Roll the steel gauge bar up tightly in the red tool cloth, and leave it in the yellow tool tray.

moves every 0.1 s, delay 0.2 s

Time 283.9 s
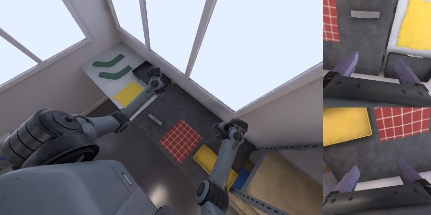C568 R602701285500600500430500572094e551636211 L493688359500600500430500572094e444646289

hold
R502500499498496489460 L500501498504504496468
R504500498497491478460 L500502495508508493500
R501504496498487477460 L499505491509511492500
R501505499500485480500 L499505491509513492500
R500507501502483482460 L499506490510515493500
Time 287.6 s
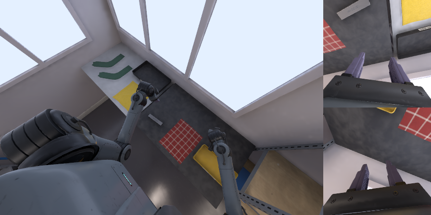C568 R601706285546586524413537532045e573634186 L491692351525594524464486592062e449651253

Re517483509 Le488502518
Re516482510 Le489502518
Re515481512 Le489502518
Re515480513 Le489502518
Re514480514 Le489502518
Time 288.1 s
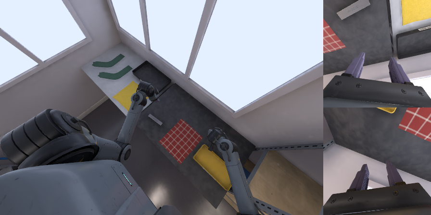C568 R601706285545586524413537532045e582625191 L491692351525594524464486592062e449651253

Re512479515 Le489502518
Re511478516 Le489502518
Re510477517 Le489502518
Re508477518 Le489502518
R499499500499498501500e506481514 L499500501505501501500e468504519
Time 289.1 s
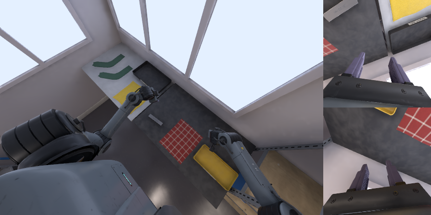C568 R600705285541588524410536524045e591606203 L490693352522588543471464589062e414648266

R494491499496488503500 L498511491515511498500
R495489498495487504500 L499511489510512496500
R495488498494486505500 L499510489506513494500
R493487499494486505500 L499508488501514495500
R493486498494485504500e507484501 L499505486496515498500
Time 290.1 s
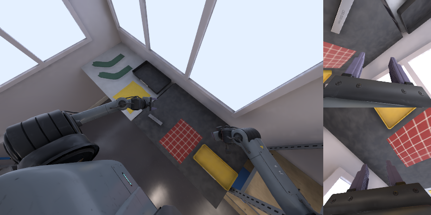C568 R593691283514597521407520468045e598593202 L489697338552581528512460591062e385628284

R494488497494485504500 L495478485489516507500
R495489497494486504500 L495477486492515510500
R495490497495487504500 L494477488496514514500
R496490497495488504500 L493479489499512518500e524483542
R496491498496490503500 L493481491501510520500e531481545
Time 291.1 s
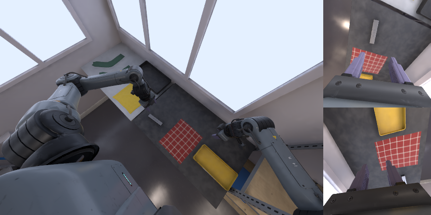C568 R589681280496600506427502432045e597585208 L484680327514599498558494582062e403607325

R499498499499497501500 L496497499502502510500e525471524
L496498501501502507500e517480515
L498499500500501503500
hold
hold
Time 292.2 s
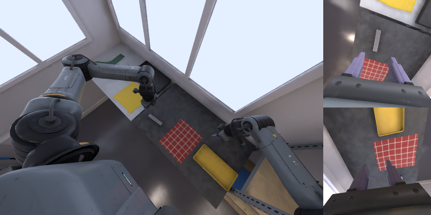C567 R588681280495600505429500429045e597584209 L482679326500600500560500580062e413597334

R500524500e499522501 L500524500e500521500
R500524499e499522501 L500523500e499521499
R500519499e500519500 L500519500e499518500
R500517500e500518500 L500518500e499518500
R500517501e500518501 L500517500e499518500
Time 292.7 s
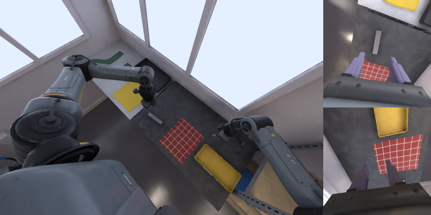C568 R588682280495600505429500429045e597585209 L482681326500600500560500580062e413597334

R500517500e500518501 L500517500e500518500
R500517500e500517500 L500517500e500517500
R500518500e500517500 L500518500e500517500
R500518500e500518501 L500518500e499518500
R500518500e500518500 L500518500e499518500
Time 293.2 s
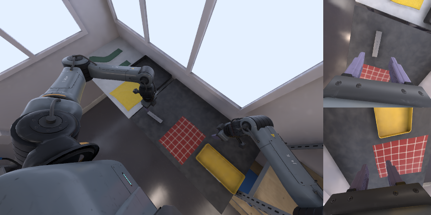C568 R588682280495600505429500429045e597585209 L482681326500600500560500580062e413598334

R500516500e500517500 L500516500e499517500
R500516499e500517500 L500516500e500516500
R500516500e500516500 L500516500e500516501
R500518500e500518501 L500518500e500518501
R500519500e500520501 L500520500e499520500
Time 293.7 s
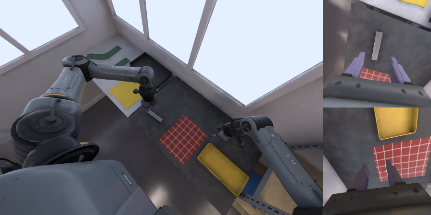C568 R588682280495600505429500429045e597585209 L482681326500600500560500580062e413598334

R500518500e500519500 L500519500e499519500
R500519500e500518500 L500518500e500518500
R500519500e500518501 L500518500e500518500
R500518500e500518500 L500518500e499518500
R500517500e500518500 L500518500e499518500
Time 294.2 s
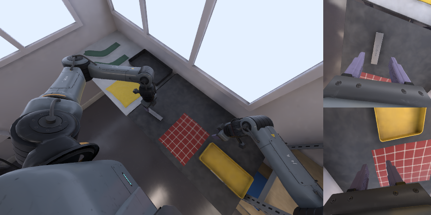C568 R588682280495600505429500429045e597585209 L482681327500600500560500580062e413597334

R500517500e500518500 L500517500e500518500
R500518500e500518500 L500517500e500518500
R500517500e500518500 L500517500e500517500
R500514500e501515500 L500514500e499516501
R500509500e501512500 L500509500e499513501
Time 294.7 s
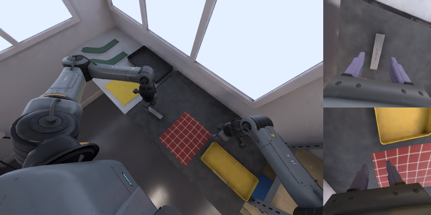C568 R588682280495600505429500429045e597585209 L482681327500600500560500580062e413597334

R500504500 L500504500e500507501
hold
hold
L500501500
R500501500
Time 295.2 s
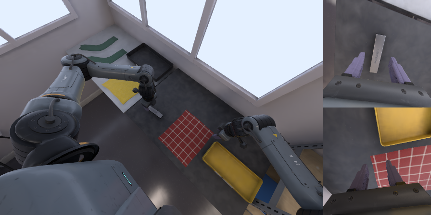C568 R588680280495600505429500429045e597583209 L482678327500600501560500580062e413595334

hold
L504509497e504501501
L509521494e511501503
L511530493e514504503
L510535493500500499488e512511499
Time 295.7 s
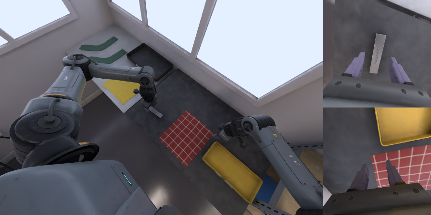C568 R588680280495600505429500429045e597583209 L484683325499600500560500580062e415596335

L505532496
L501525498
L500514500
hold
hold
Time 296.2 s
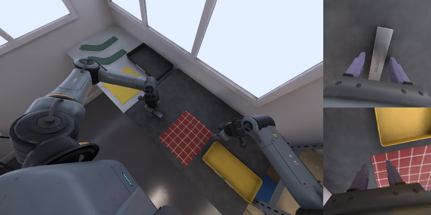C568 R588680280495600505429500429045e597583209 L487698323500600500560500580050e419601334

L500500500
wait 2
L500500500499500500460
L500500500499501500460
L500500500500500500460
L500500500
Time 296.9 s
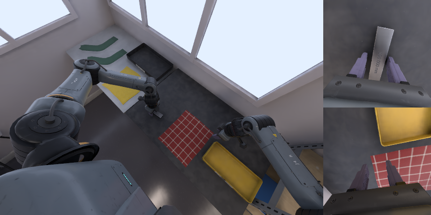C568 R588680280495600505429500429045e597583209 L487698323500600499561500579050e419601334

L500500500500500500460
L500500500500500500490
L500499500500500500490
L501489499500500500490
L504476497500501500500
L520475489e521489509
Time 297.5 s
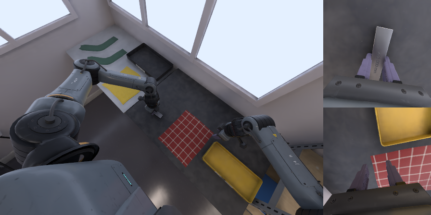C568 R588680280495600505429500429045e597583209 L487698323500600500560500580030e419601334

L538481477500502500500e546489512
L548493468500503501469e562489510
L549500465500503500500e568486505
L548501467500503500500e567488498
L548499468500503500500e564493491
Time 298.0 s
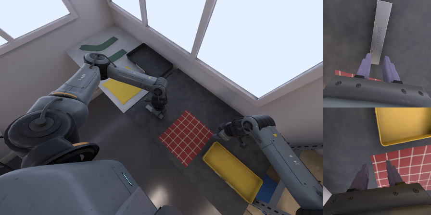C568 R588680280495600505429500429045e597583209 L504689312500600500563500578023e443594339

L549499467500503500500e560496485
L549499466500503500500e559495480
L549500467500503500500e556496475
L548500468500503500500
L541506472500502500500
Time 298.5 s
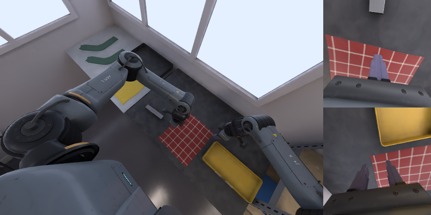C568 R588680280495600505429500429045e597583209 L531689294500600500567500574000e477591329

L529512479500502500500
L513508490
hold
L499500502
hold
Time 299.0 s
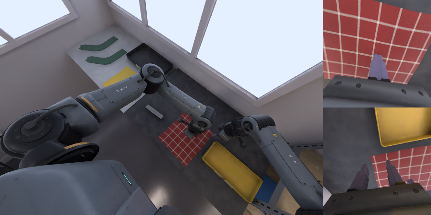C568 R588680280495600505429500429045e597583209 L546692283500600500570500571000e490594319

hold
L492492505500500500540
L482486512500500500540e486486517
L470490521500500500540e478480524
L462497526500499500540
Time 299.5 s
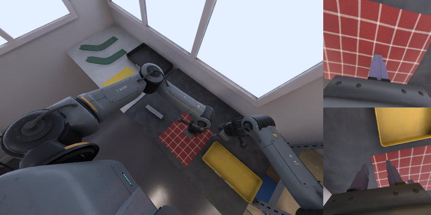C568 R588680280495600505429500429045e597583209 L544690285500600500570500571000e487591323

L458500527500498500540
L457501527500497500540
L458502528499497501540
L458502528499497501527e456493517
L458501527500496500500e454491515
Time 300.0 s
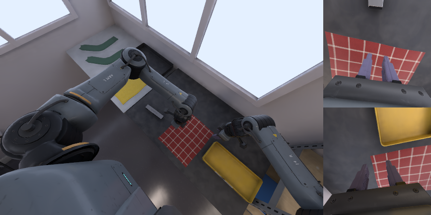C568 R588680280495600505429500429045e597583209 L522688299500600500567499574042e465587336

L458501527500496500488e453492512
L458501528500497500500
L459502528500498500500
L463507525
L468514521500499500500
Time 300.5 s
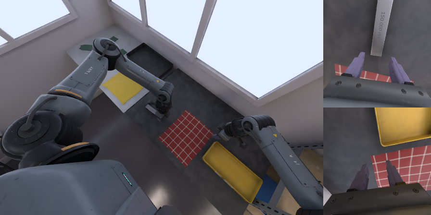C568 R588680280495600505429500429045e597583209 L499689314500600500563500578062e438583342

L481519512
L493520504
L501513500
hold
L500500501
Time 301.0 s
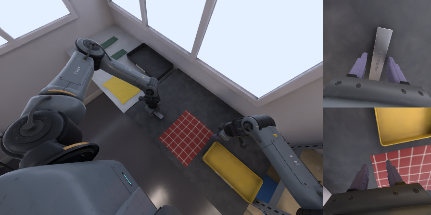C568 R588680280495600505429500429045e597583209 L488697322500600500562500579050e430585341

hold
L500500500500500500460
L500500499500500500460
L500500500500500500460
L500500500500500500460
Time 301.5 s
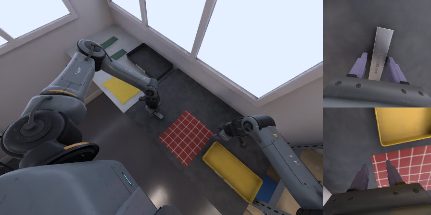C568 R588680280495600505429500429045e597583209 L488698322500600500562500579050e430586341

L500500500500500500470
hold
L500498499
L502486499e501490502
L506475496
L523476488500501500500
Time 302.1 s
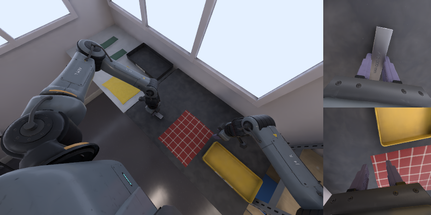C568 R588680280495600505429500429045e597583209 L488697321500600500562500579030e430584341

L539483476500502500500
L549490469500502500500
L551495468500503500500
L549498468500503500500e557507488
L548498468500503499500e555505484
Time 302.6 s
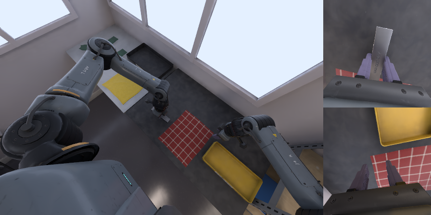C568 R588680280495600505429500429045e597583209 L505689311500600500564500577030e451586340

L549497469500503499500e552504481
L549497469500503500500e551507476
L549497469500503500500e548505473
L546499469e544504471
L539505474500502499500e536506472
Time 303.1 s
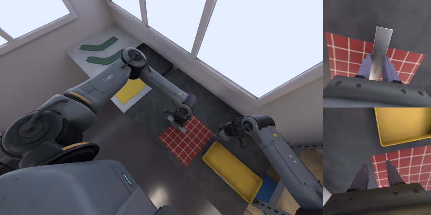C568 R588680280495600505429500429045e597583209 L532689293499600500568500573030e480589328

L529513481e526509476
L515517491e514510484
L504518499500500500515e504509492
L499511502
hold
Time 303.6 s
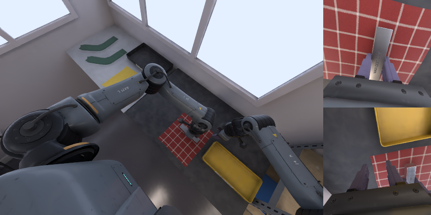C568 R588680280495600505429500429045e597583209 L548696282500600500570500571030e493594317

L499500501
hold
hold
L500501500
hold
hold
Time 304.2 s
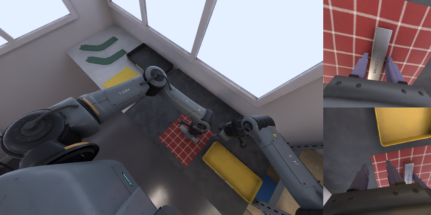C568 R588680280495600505429500429045e597583209 L548698283500600500570500571045e493595317

R498505502500500500487 L500486501
R496510504499500499500 L500474507
R493516507 L501479528
R492519509499500498500 L501491548500500500487
R492521508498499498500 L501499558
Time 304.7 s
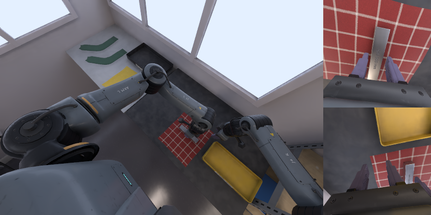C568 R587683281495600504429500429045e595585212 L548691285500600500570500571045e490590321

R492522507498499498500 L501503558
R496520504 L502508551
R499518501499500498500 L502512541
R501513500499500498500 L501517523
R499510500499500499500 L500519508e504507495
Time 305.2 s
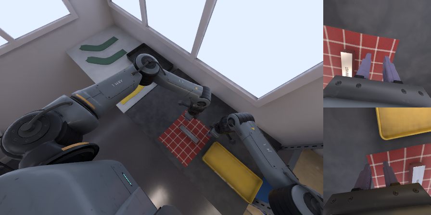C567 R584695284498600502430500429032e588592219 L549692315500600500570500571032e485589325

R500506499 L500513501
hold
hold
hold
hold
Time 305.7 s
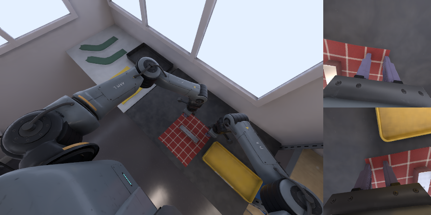C568 R584698285500600500430500429032e587593220 L549698319500600500570500571032e486590324

R500503500 L500503499
R500506500 L500506500
R500506500 L500506500
L499506499
R499505498 L498505499
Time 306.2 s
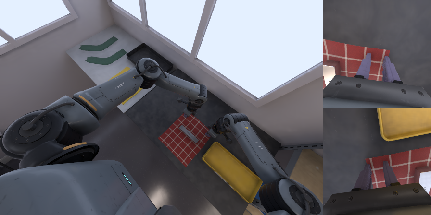C567 R584699285500600500430500429032e586594221 L549699319500600500570500571032e486591324

R499504498500500500490 L498504499500500500490
R498503497500500500490 L497504498500500500490
R498503497500500500490 L496504498500500500490
R497503496 L496503497
R496503495500500500490 L495504496500500501490
R496503495500500500490 L495504496500500500490
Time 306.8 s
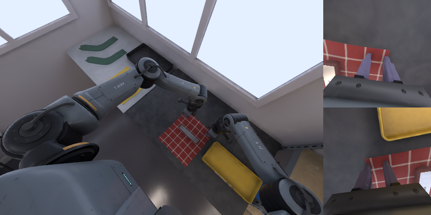C567 R584699285500600500430500429022e586594220 L549699318500600500570500571023e486591324

R495503495500500500490 L494504495499500500490
R495504494499500501490 L494504495499500501490
R496504495499500501494 L494504495
R496504495500500500495 L495504495500500500494
R497504496 L496504496500500500494
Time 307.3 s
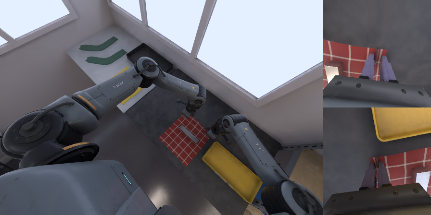C567 R582699283500600500430500429005e587594219 L547699317500600500570500571012e485591325

R498504497500500500495 L497504498
R498504497
hold
hold
hold
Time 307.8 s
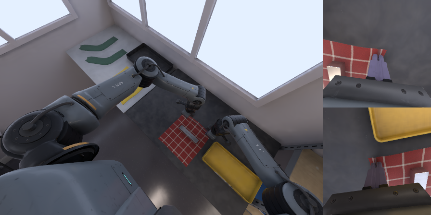C567 R582699283501600501430501429002e588594218 L547699316501600500570499571003e484591325

hold
R495492493499500501500 L493493495
R490480488498500501500 L489481491499500501500
R487469486 L487470488500499501495
R484465483 L483465484
R475471474 L475472475
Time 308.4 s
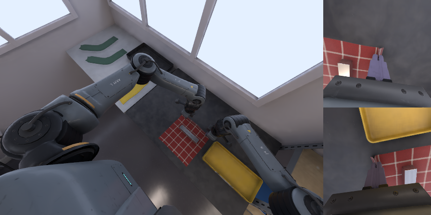C568 R578691279500600500430500429002e592590214 L543691313500600500570500572002e480587329

R468483466e513487483 L467484467e482493511
R464502463e508492487 L464502464e486503507
R466518465e503506490 L466517466e489513502
R474527473 L474527475e494518498
R484528483500499501515 L485528485499501500515
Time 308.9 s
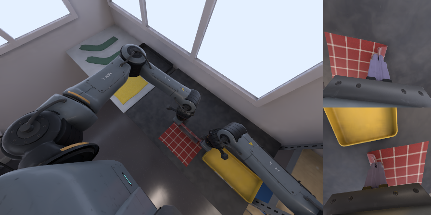C568 R561686262500600500430500429002e598587206 L526686296500600500570500572002e472587334

R494518493500499501510 L494518494500500500510
R498508497500500500526 L498507498500500500526
R498502497 L497503498
R495501496500500500520 L495502495500500500532
R494500495 L494500494
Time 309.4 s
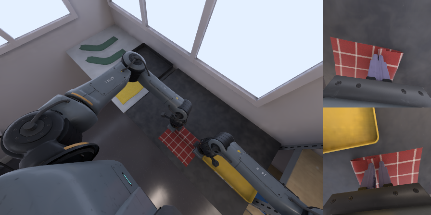C567 R557694256499600500430499428015e597592204 L522695292500600500570500571012e471592333

R495498495 L495498495
R496492497498500502500 L497492497499500500500
R499485499497501505508 L501485499499500499528
R504480506495501510500 L511481500498500498500
R508480511491501514500e501487506 L520482498497500497500
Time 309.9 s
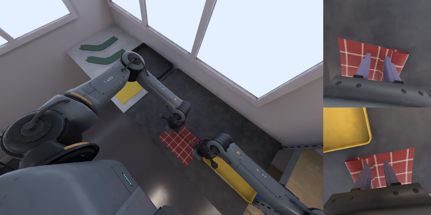C568 R554691255496600497430495429042e598591204 L520691289500600499570500572048e469591334

R513487517489502517500e496485518 L528492496496500496500
R515496521489502519500e489490528 L533501497496500496500
R514500520489502519500e482493534 L530506497496500496500
R511499516490502519500e478493539 L526505496495500495500
R508499513491502516500e474497538 L519504497496500496500
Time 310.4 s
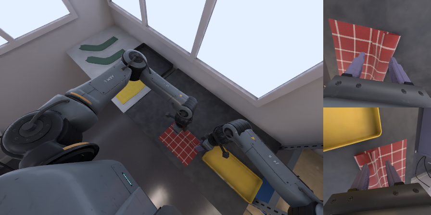C568 R561686263464591479435460436042e593585215 L535688288507599492570500572062e474590332

R506499510493501512500e471505533 L514502498497500497500
R503498506496501507500e480505519 L508501499
Re493501506
R501501499500500500500
hold
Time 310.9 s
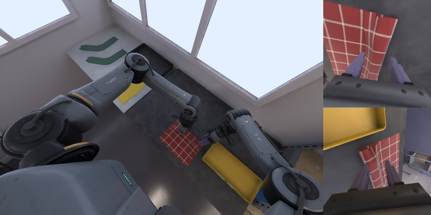C567 R564685268447580471443442442042e583585228 L541689287512599487570501571062e475592331

L499502501
R500500501 L500509501
R501500501501500499500 L500516500501500499486
L500516499
R500500500 L500513499500500500460
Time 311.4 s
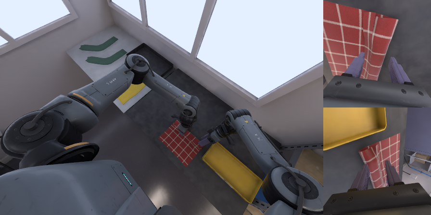C567 R564685268448581471443442441042e583585228 L541693287512599488570500572062e475594330

L500507501500500500460
L500502500500500500460
L500500500500500500490
L499500500501500499490
R501501500496500504500 L499499499505500494490
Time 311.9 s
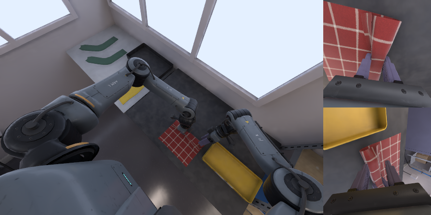C568 R564685268448581472443443441042e583585228 L541696287512599488570500572032e475596329

R501501502494500506500e471505525 L499497499511500489490e492498505
R495499508496500504500 L497496499517500484500
R492499509 L498495497521500479500
R485500514 L498494496522501477500e494507499
R479501520e483502512 L498494495521501478500e507498497
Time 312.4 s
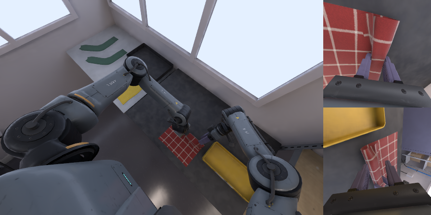C567 R563685271444576467446436445042e573587236 L540695286536592513565465567032e471597331

R475502523e481502512 L498494496521500479500e533487488
R474504522e479505512 L497494498520499480500e556478474
R477509513e482509507 L499495501513500487500
R481513504
R487514499 L500498502500499499500
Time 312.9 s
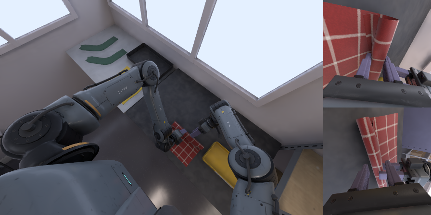C568 R549687281444576466446436445042e562590242 L539693284565564541546424546032e488591322

R491512496501500500460
R496507496501500500460
R500503499500500500460
hold
hold
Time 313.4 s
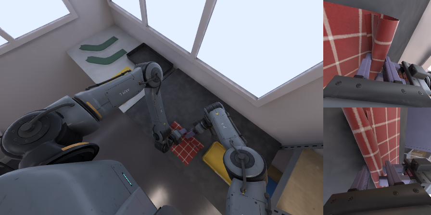C568 R545692279444576467446436445042e562593241 L539693285565564542545424546032e488592322

R500499499500500500490
R500499499500501500490 L502499501500499499514
R499499500500501501490 L501499501501499499508
R499499500500500501490 L501499501
hold
